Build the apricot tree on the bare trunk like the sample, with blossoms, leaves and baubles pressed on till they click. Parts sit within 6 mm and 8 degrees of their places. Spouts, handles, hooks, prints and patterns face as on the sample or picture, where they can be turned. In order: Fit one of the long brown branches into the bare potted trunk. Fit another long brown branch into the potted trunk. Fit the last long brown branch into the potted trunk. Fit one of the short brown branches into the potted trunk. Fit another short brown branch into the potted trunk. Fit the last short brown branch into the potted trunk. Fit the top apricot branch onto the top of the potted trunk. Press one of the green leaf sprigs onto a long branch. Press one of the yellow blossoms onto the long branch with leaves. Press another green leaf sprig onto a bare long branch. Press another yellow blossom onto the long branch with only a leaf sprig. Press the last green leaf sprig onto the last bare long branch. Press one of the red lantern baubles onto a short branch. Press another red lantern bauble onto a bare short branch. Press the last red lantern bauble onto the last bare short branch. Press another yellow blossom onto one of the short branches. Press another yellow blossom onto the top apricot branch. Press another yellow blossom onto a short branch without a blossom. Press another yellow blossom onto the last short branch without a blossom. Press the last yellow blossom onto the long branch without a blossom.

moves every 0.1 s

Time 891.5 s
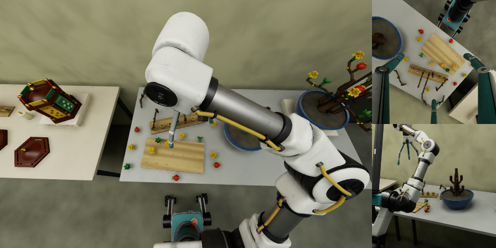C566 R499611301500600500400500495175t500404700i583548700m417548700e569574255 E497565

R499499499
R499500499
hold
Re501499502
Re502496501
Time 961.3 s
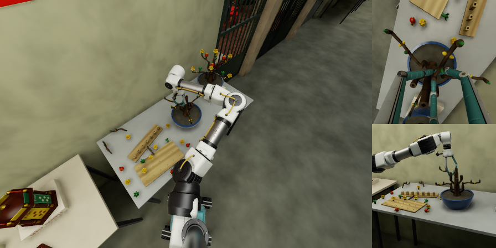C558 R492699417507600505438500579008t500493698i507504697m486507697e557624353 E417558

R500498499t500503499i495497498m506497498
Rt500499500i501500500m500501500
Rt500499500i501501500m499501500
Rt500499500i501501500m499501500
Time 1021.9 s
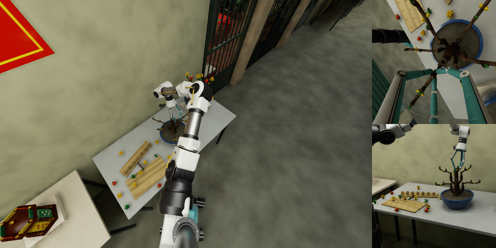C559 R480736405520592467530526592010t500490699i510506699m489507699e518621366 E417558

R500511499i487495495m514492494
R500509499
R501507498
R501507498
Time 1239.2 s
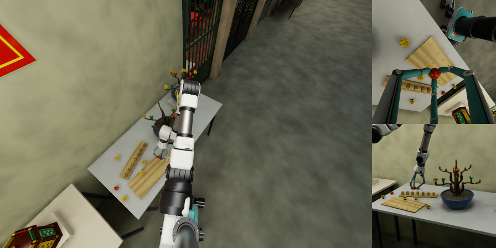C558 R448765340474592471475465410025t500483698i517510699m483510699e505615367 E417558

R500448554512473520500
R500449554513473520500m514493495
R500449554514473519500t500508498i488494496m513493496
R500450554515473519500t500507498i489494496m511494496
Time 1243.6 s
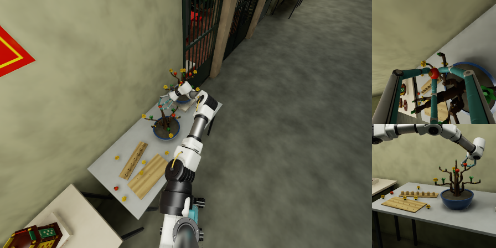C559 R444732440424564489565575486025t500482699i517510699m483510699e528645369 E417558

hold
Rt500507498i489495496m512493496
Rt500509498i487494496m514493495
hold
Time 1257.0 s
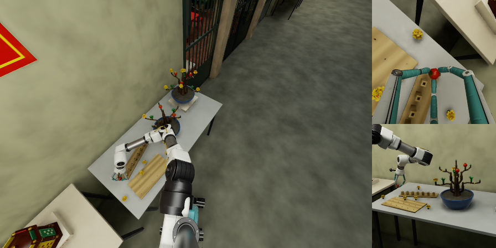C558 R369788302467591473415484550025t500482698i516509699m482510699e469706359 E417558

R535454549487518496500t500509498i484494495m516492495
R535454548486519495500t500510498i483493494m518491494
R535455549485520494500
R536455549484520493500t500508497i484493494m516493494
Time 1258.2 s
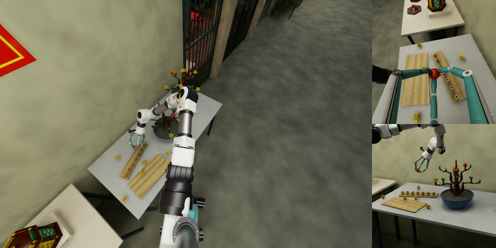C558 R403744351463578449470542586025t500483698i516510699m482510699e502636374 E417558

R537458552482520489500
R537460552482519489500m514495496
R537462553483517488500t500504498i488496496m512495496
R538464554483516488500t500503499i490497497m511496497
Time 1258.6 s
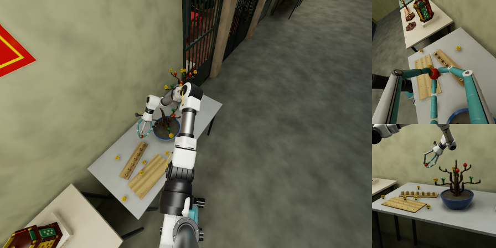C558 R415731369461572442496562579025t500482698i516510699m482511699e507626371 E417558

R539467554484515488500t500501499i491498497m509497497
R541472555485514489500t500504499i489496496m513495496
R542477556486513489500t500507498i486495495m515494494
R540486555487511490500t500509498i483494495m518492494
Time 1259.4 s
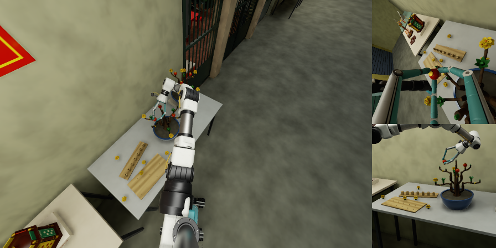C559 R438724401460562433528578555024t500483698i516510699m483511698e504637373 E417558

R507507506499501498500t500508498m518492494
hold
hold
hold
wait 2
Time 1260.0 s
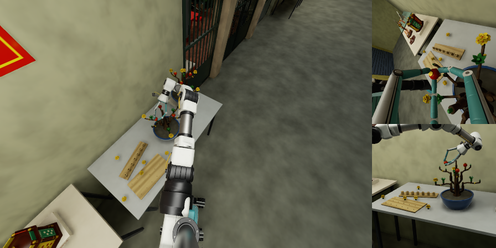C559 R439725402460562433529578555024t500483698i516510699m483511698e503640374 E417558

R500502497500500498500
R499506497500500497500t500507498i482494494
R499509497500500496500
R499510497500500497500
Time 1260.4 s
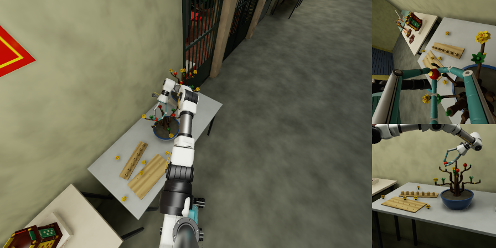C559 R439727402462563432531578555025t500483698i516510699m483511698e503642375 E417558

R500508497
R501506497
R501505497
R500505497
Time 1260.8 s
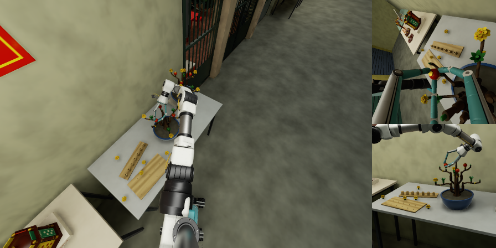C559 R439730402463564432533577555025t500483698i516510699m483511698e502645375 E417558

hold
R501501497i481494493m519492493
hold
hold
R501500497
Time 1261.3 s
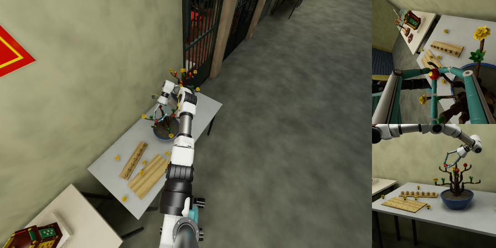C559 R438732402463564432533577555024t500483698i515510699m483511698e502646375 E417558

R501501497
hold
hold
hold
R501503496t500510497i477492492m524489491
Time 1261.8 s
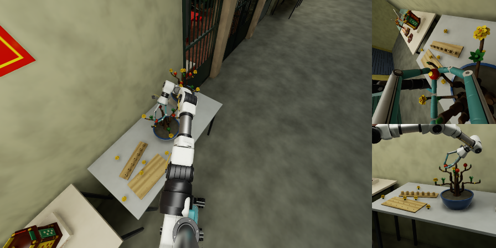C559 R438732403463564432533577555024t500483698i515510699m483511698e502647375 E417558

R500507495t500520493i466486485m535483484
R500511495t500523491i462483482m539481481
R500512494t500524491
Ri463485483
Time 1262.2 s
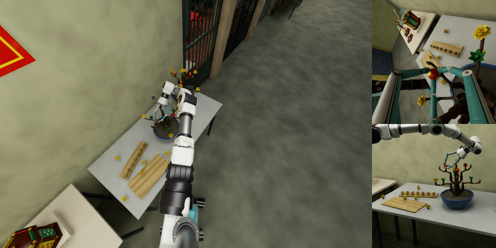C558 R437734403462564433532577555023t500481698i514507698m483508697e501648376 E417558

R501509495i464487484
hold
R501508496t500529489i466483484m534483485
hold
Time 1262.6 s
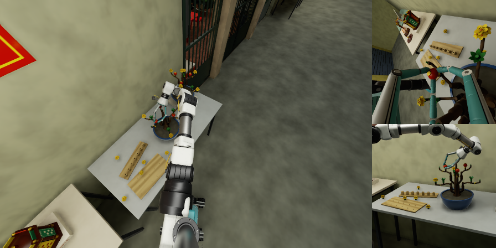C558 R437734403462564433532577555023t500480698i515505697m483507697e501649377 E417558

hold
R501503496
R501499497
R501495498
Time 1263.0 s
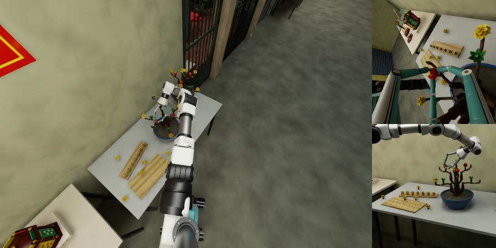C558 R437734403462564433532577555023t500480698i515504697m483506697e501649377 E417558

R501492499
R501492498
Ri465482483m535481483
R501495496500500500500t500519494i473485489m528484489
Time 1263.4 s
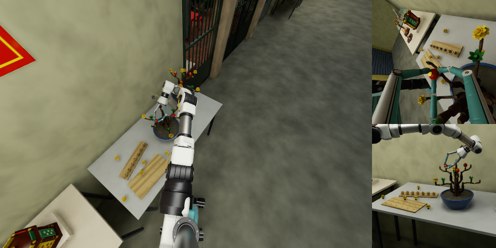C559 R438733403463564433533577555023t500483698i515507698m483509698e502647375 E417558

Rt500518494i474485489m527484489
Rt500521493i469483486m531482486
Rt500524491i466481483m535480483
Rt500525491i464480482m536479482
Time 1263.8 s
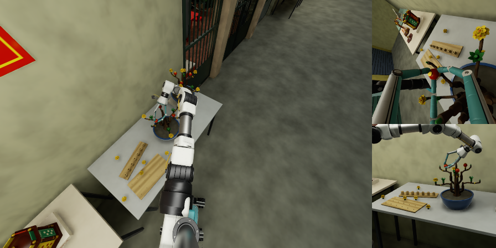C559 R438733402463564433533577555023t500483698i515507698m483509698e502647375 E417558

R501500496
R500504495
Rt500522492i469483485m532482485
Rt500515496i477489491m523487491
R501500496t500508498i488494497m512494497
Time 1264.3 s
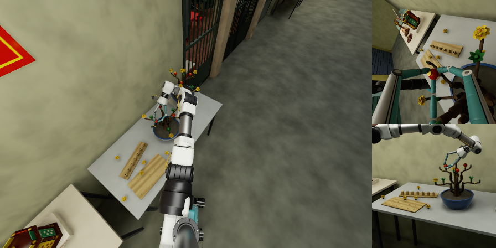C559 R438733402463564433533577555023t500482698i515507698m482508698e502647375 E417558

Rt500501499i500500501m500501500
Rt500500499i501501500m500501500
Rt500500499i501501500m499501500
Rt500499500i501501499m499501500
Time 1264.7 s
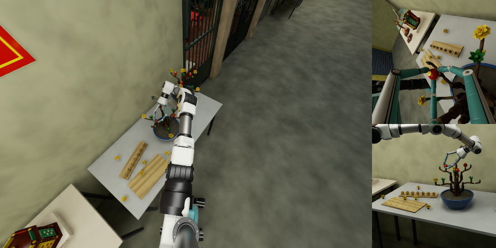C559 R438734402463564433533577555028t500479698i517508698m481509698e502647375 E417558

R502499497t500498500i502501500m498501500
Rt500494500i506505500m495504500
Rt500494501i506505501m496504501
hold
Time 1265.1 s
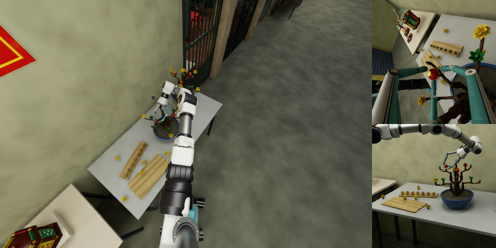C559 R438734402463564433533577555040t500473699i523512699m476513699e502648375 E417558

Ri502502501
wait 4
R501497495
hold
hold
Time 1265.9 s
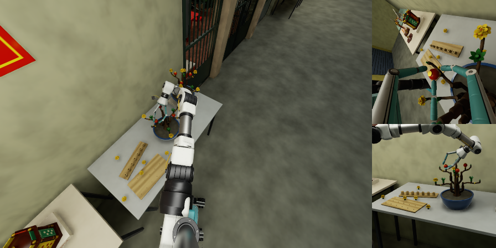C559 R438734402463564433533577555043t500472699i524514699m476514699e502647375 E417558

hold
hold
R503492501
R504484503500500499500t500497500i503502500m498501500
R501474498499504495500e497489499
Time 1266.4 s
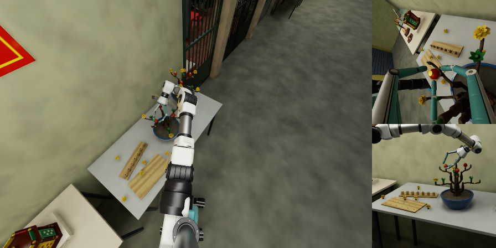C559 R438732403463564432533577555043t500472699i524514699m475514699e502647375 E417558

R494467489498509490500
R485463475496516482500
R478463466495521476500
R475465461494526473500
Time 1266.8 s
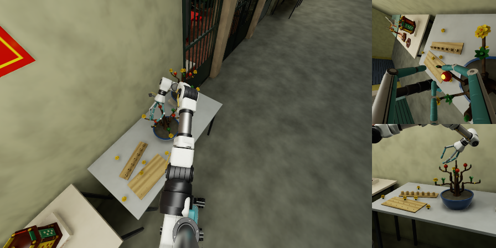C559 R434722397465568435554571545048t500470699i527515700m474515699e502630372 E417558

R475469461494528471500
R477474462494530471500e483450480
R480479462494530472500e478453478
R485489461494531473500
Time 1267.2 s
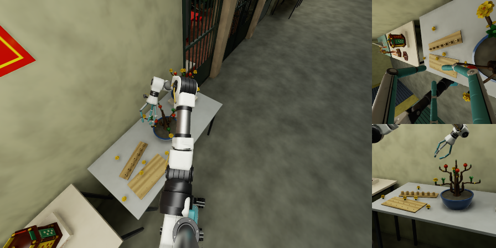C559 R426713386468575442585550517048t500470699i527515700m474515699e498610364 E417558

R491499461495532474500
R500511464495533474500
R507519469496533474500e475477483
R512526474496534475500e473483486
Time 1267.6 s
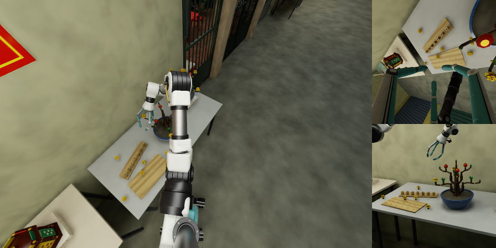C558 R425715375472581449596521480048t500470699i527515700m474515699e491597357 E417558

R514528479496535476500e471488488
R515529483497535477500
R517529486497535478500e480498496
R517529488498535479500e486502499
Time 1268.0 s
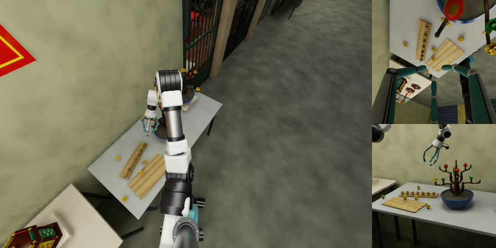C558 R430726369475586456582494443048t500470699i527515700m474515699e483592352 E417558

R518530489498535479500e485503500
R518530490499536480500e482504500
R517529491500536480500e486506503
R517530490500538481500e487508504
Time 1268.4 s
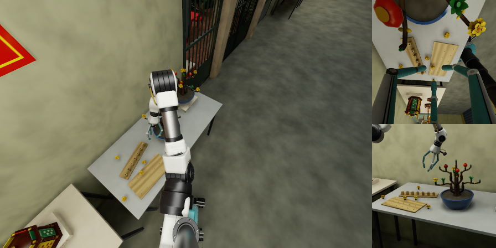C558 R436737367480591464548477415048t500470699i527515700m474515699e478592351 E417558

R517530491500539482500e485509504
R518531491500539483500e481511504
R517531491501538484500e481512505
R516532491502538485500e484515508
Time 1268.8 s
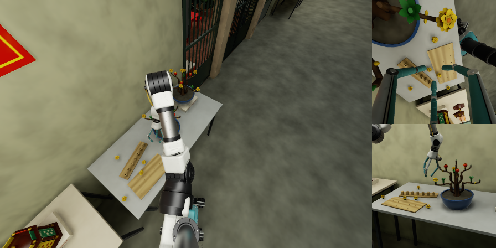C558 R441748365484595472501471404048t500470699i527515700m474515699e473595352 E417558

R516532491502539486500
R516533492503539487500
R516534492503540487500
R516536492504540488500
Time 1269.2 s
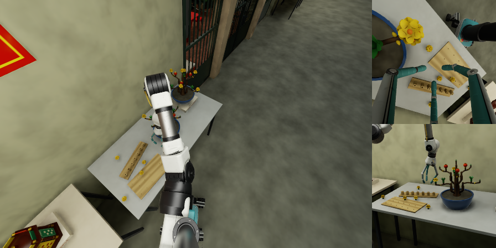C558 R447760363489597480454477414048t500470699i527515700m474515699e471600356 E417558

R516537492504540489500
R515539492505540490500
R514541493505539491500
R513544493505540492500
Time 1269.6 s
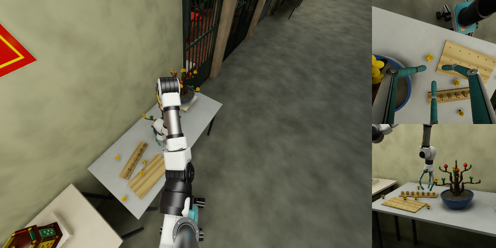C558 R452773362494599489418488444048t500470699i527515700m474515699e483612366 E417558

R511547493506540493500
R507546493506537494500
R504543494506532495500
R502536496505525496500
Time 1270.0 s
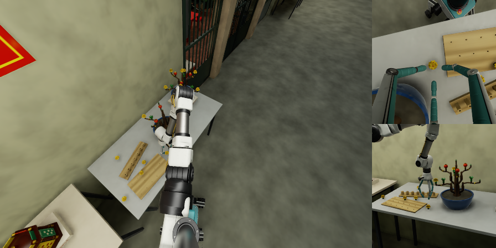C558 R454789360498600497401498484048t500470699i527515700m474515699e497635374 E417558

R501528497504518498500
R501516498503511499500
hold
hold
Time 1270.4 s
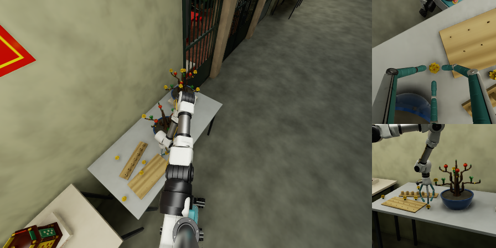C559 R455797360500600500400500501048t500470699i527515700m474515699e500645376 E417558

R500499499
hold
hold
R500505499
R500512499499500500500
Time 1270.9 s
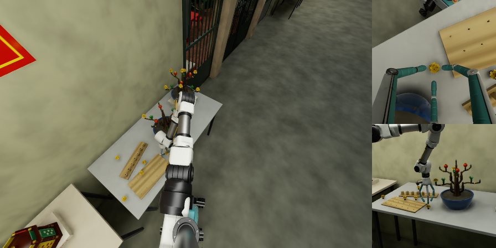C558 R455797360500600501400500501048t500470699i527515700m474515699e500646376 E417558

R500519499
R500521500
R500520499
R500517499t500502500i498499500m502499500
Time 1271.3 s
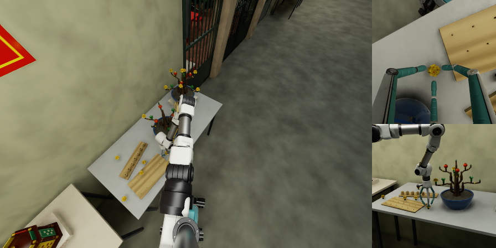C558 R454804360500600499400500501048t500470699i527515700m474515699e500653376 E417558

R501512499i496497499m504498499
R501508498t500507499i490494498m510494498
Rt500501500i498499500m501499500
Ri502502501m497502501
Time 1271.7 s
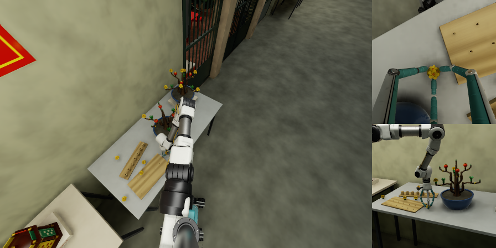C558 R454808361500600500400500501036t500474699i521512699m479511698e501657376 E417558

Rt500497501i504503501
R501499499t500501501i498499501m502499501
Rt500504500i496497500m504498500
Rt500505500
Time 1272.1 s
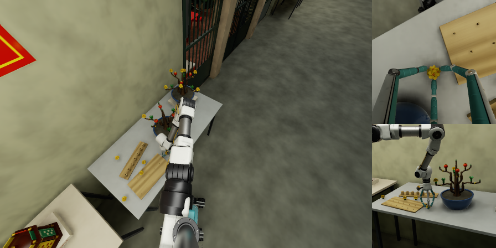C558 R454808361500600500400500501038t500474700i522513700m478513700e501657376 E417558

Rt500502499i497498499m503499499
Rt500506498i491495497m509495497
Rt500511497i485491495m515491495
Rt500514496i482490494m517489494
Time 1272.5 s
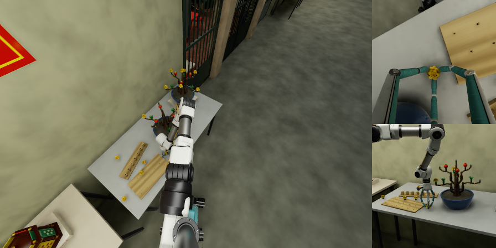C558 R454808361500600500400500501033t500476699i519511699m480512699e501657376 E417558

hold
hold
Ri485490495
Rt500511497m517491494
